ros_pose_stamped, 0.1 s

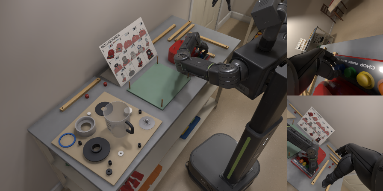R 449 -155 1286, 0 0 -100, 94 35 0, 81, tips 13 -10 103, 18 89 104, 3 90 105, -11 90 102, -24 88 86. L 508 -133 910, 19 -8 -98, 37 93 0, 15, tips 13 -26 104, 20 -53 105, 5 -54 105, -8 -36 47, -18 -35 43. Base. Camera -378 1042 2051, 54 -40 -74, -61 -79 -1
right_pose: {position: {x: 0.4490, y: -0.1555, z: 1.2856}, orientation: {x: -0.571, y: -0.821, z: 0.000, w: 0.000}}
right_gripper: {position: 0.0806}
right_thumb: {thumb_x: 0.0125, thumb_y: -0.0104, thumb_z: 0.1033}
right_index: {index_x: 0.0177, index_y: 0.0891, index_z: 0.1042}
right_middle: {middle_x: 0.0033, middle_y: 0.0897, middle_z: 0.1053}
right_ring: {ring_x: -0.0106, ring_y: 0.0900, ring_z: 0.1022}
right_little: {little_x: -0.0237, little_y: 0.0879, little_z: 0.0857}
left_pose: {position: {x: 0.5084, y: -0.1331, z: 0.9097}, orientation: {x: 0.186, y: 0.977, z: -0.020, w: 0.100}}
left_gripper: {position: 0.0153}
left_thumb: {thumb_x: 0.0132, thumb_y: -0.0257, thumb_z: 0.1042}
left_index: {index_x: 0.0203, index_y: -0.0532, index_z: 0.1051}
left_middle: {middle_x: 0.0050, middle_y: -0.0538, middle_z: 0.1051}
left_ring: {ring_x: -0.0083, ring_y: -0.0363, ring_z: 0.0469}
left_little: {little_x: -0.0183, little_y: -0.0349, little_z: 0.0428}
base: {forward: 0.0000, left: 0.0000, turn_left: 0.000}

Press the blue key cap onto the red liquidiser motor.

right_pose: {position: {x: 0.4489, y: -0.1556, z: 1.2855}, orientation: {x: -0.571, y: -0.821, z: 0.000, w: 0.001}}
right_thumb: {thumb_x: 0.0125, thumb_y: -0.0103, thumb_z: 0.1033}
right_index: {index_x: 0.0178, index_y: 0.0890, index_z: 0.1043}
right_ring: {ring_x: -0.0106, ring_y: 0.0899, ring_z: 0.1022}
left_pose: {position: {x: 0.5089, y: -0.1331, z: 0.9063}, orientation: {x: 0.186, y: 0.977, z: -0.020, w: 0.101}}
left_gripper: {position: 0.0008}
left_thumb: {thumb_x: 0.0135, thumb_y: -0.0358, thumb_z: 0.1013}
left_index: {index_x: 0.0187, index_y: -0.0480, index_z: 0.1032}
left_middle: {middle_x: 0.0049, middle_y: -0.0481, middle_z: 0.1031}
left_ring: {ring_x: -0.0083, ring_y: -0.0365, ring_z: 0.0466}
left_little: {little_x: -0.0180, little_y: -0.0350, little_z: 0.0428}
